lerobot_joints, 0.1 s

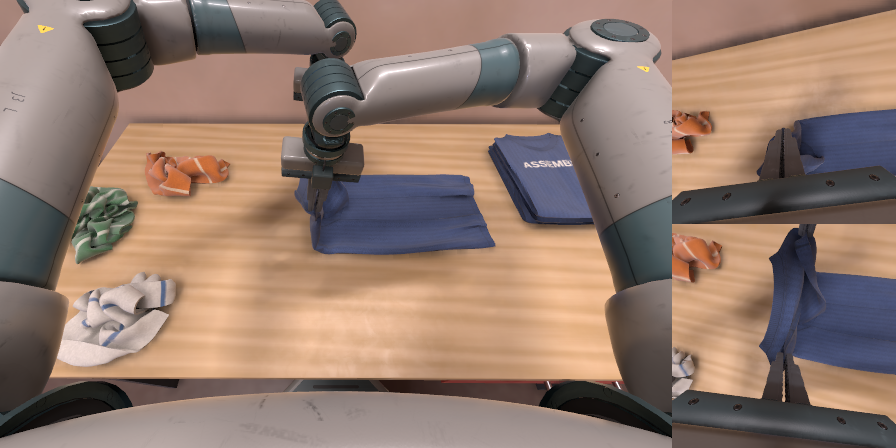R joints 93 17 -92 120 82 -81 103, 488 43 984, 14 15 -98, 3 -99 -15, 5. L joints 100 10 -107 75 90 -81 66, 727 45 979, 18 15 -97, 3 -99 -14, 3. Torso joints 715. Base. Head 0 55. Camera 129 0 1429, 57 0 -82, 0 -100 0
{"right_j1.pos": 92.9, "right_j2.pos": 16.7, "right_j3.pos": -91.6, "right_j4.pos": 119.7, "right_j5.pos": 81.7, "right_j6.pos": -81.5, "right_j7.pos": 102.9, "right_grip.pos": 4, "left_j1.pos": 100.1, "left_j2.pos": 10.2, "left_j3.pos": -107.0, "left_j4.pos": 75.3, "left_j5.pos": 90.3, "left_j6.pos": -81.0, "left_j7.pos": 65.6, "left_grip.pos": 2, "t1.pos": 715.0, "forward.pos": 0.0, "left.pos": 0.0, "turn_left.pos": 0.0, "pan.pos": -0.1, "tilt.pos": 55.0}

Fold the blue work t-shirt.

{"right_j1.pos": 94.2, "right_j2.pos": 21.7, "right_j3.pos": -89.6, "right_j4.pos": 122.4, "right_j5.pos": 84.7, "right_j6.pos": -81.0, "right_j7.pos": 100.1, "right_grip.pos": 5, "left_j1.pos": 101.7, "left_j2.pos": 5.9, "left_j3.pos": -107.1, "left_j4.pos": 72.6, "left_j5.pos": 90.7, "left_j6.pos": -83.2, "left_j7.pos": 67.3, "left_grip.pos": 0, "t1.pos": 715.4, "forward.pos": 0.0, "left.pos": -0.1, "turn_left.pos": 0.0, "pan.pos": 0.1, "tilt.pos": 55.0}
